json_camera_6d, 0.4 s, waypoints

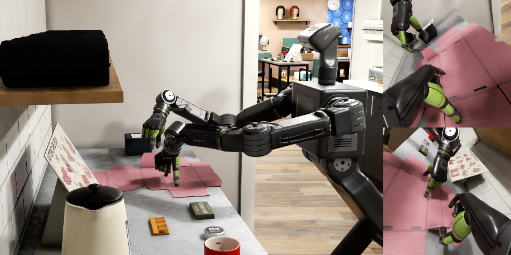R -143 81 2049, -15 99 5, -22 2 -98, 36, tips 15 12 112, 15 81 113, 6 44 74, -10 40 66, -22 39 60. L -75 186 1911, -1 98 22, 35 21 -91, 79, tips 15 18 120, 15 -107 123, 6 -43 74, -10 -40 66, -21 -39 60. Base. Camera 576, 0 -98 -20
{"right": {"position": [-0.143, 0.081, 2.049], "rotation": [0.964, 0.161, -0.210, -0.215, 0.018, -0.976], "gripper": 0.036, "thumb": [0.015, 0.012, 0.112], "index": [0.015, 0.081, 0.113], "middle": [0.006, 0.044, 0.074], "ring": [-0.010, 0.040, 0.066], "little": [-0.022, 0.039, 0.060]}, "left": {"position": [-0.075, 0.186, 1.911], "rotation": [0.937, -0.068, 0.342, 0.349, 0.208, -0.914], "gripper": 0.079, "thumb": [0.015, 0.018, 0.120], "index": [0.015, -0.107, 0.123], "middle": [0.006, -0.043, 0.074], "ring": [-0.010, -0.040, 0.066], "little": [-0.021, -0.039, 0.060]}, "base": [0.000, 0.000, 0.000]}

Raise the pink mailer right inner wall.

{"right": {"position": [-0.118, 0.067, 2.136], "rotation": [0.925, 0.115, -0.362, -0.365, 0.008, -0.931], "gripper": 0.036, "thumb": [0.015, 0.011, 0.112], "index": [0.015, 0.081, 0.113], "middle": [0.006, 0.044, 0.075], "ring": [-0.010, 0.040, 0.066], "little": [-0.021, 0.039, 0.060]}, "left": {"position": [-0.073, 0.204, 1.911], "rotation": [0.938, -0.072, 0.339, 0.347, 0.193, -0.918], "gripper": 0.064, "thumb": [0.013, 0.016, 0.121], "index": [0.017, -0.101, 0.125], "middle": [0.006, -0.043, 0.074], "ring": [-0.010, -0.040, 0.066], "little": [-0.021, -0.039, 0.060]}, "base": [0.000, 0.000, 0.000]}
